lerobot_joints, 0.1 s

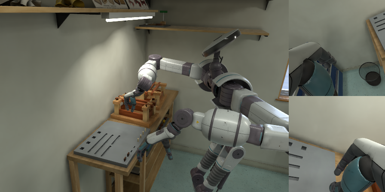R joints 110 39 -99 122 58 -104 121, 627 -119 228, 1 -1 -100, 76 -65 2, 8, tips 22 38 153, 24 79 155, 9 54 93. L joints 105 104 -88 131 72 -58 32, 479 496 266, 0 0 -100, -100 0 0, 119, tips 22 14 152, 30 -130 154, 6 -130 154. Torso joints 528. Base. Camera 563 1358 920, -2 -93 -37, -100 2 2
{"right_j1.pos": 110.0, "right_j2.pos": 39.2, "right_j3.pos": -99.1, "right_j4.pos": 121.7, "right_j5.pos": 57.6, "right_j6.pos": -103.6, "right_j7.pos": 121.0, "right_grip.pos": 7, "right_thumb_x.pos": 21.6, "right_thumb_y.pos": 37.6, "right_thumb_z.pos": 153.4, "right_index_x.pos": 23.5, "right_index_y.pos": 78.5, "right_index_z.pos": 155.1, "right_middle_x.pos": 8.7, "right_middle_y.pos": 54.2, "right_middle_z.pos": 93.0, "left_j1.pos": 104.9, "left_j2.pos": 104.3, "left_j3.pos": -88.1, "left_j4.pos": 131.1, "left_j5.pos": 72.3, "left_j6.pos": -58.3, "left_j7.pos": 32.0, "left_grip.pos": 100, "left_thumb_x.pos": 21.5, "left_thumb_y.pos": 13.6, "left_thumb_z.pos": 151.9, "left_index_x.pos": 29.9, "left_index_y.pos": -129.6, "left_index_z.pos": 153.6, "left_middle_x.pos": 5.8, "left_middle_y.pos": -130.2, "left_middle_z.pos": 154.5, "t1.pos": 527.8, "forward.pos": 0.0, "left.pos": 0.0, "turn_left.pos": 0.0}

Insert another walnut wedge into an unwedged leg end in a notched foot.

{"right_j1.pos": 109.0, "right_j2.pos": 33.2, "right_j3.pos": -98.9, "right_j4.pos": 118.5, "right_j5.pos": 57.7, "right_j6.pos": -103.1, "right_j7.pos": 121.2, "right_grip.pos": 7, "right_thumb_x.pos": 21.9, "right_thumb_y.pos": 37.7, "right_thumb_z.pos": 153.6, "right_index_x.pos": 23.5, "right_index_y.pos": 78.5, "right_index_z.pos": 155.1, "right_middle_x.pos": 8.7, "right_middle_y.pos": 53.4, "right_middle_z.pos": 92.3, "left_j1.pos": 104.8, "left_j2.pos": 104.3, "left_j3.pos": -88.2, "left_j4.pos": 131.0, "left_j5.pos": 72.2, "left_j6.pos": -58.1, "left_j7.pos": 32.0, "left_grip.pos": 100, "left_thumb_x.pos": 21.5, "left_thumb_y.pos": 13.6, "left_thumb_z.pos": 151.9, "left_index_x.pos": 29.9, "left_index_y.pos": -129.6, "left_index_z.pos": 153.6, "left_middle_x.pos": 5.8, "left_middle_y.pos": -130.1, "left_middle_z.pos": 154.5, "t1.pos": 528.3, "forward.pos": 0.0, "left.pos": 0.0, "turn_left.pos": 0.0}
